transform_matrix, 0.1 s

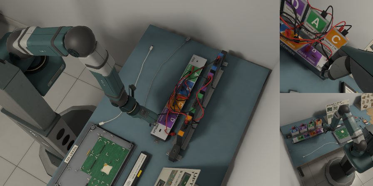R 137 -507 71, 8 -7 -99, 2 -100 7, 0, tips 13 36 126, 16 54 126, 6 45 63. Base. Camera -303 -807 1431, 36 28 -89, 49 -87 -7
matrix: 0.997 0.022 0.077 0.137 0.027 -0.997 -0.067 -0.507 0.075 0.069 -0.995 0.071; gripper: 0.000; thumb: 0.013 0.036 0.126; index: 0.016 0.054 0.126; middle: 0.006 0.045 0.063
base: 0.000 0.000 0.000

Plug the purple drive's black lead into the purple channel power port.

matrix: 1.000 0.020 0.024 0.098 0.022 -0.997 -0.067 -0.484 0.023 0.068 -0.997 0.063; thumb: 0.016 0.049 0.122; index: 0.018 0.042 0.122
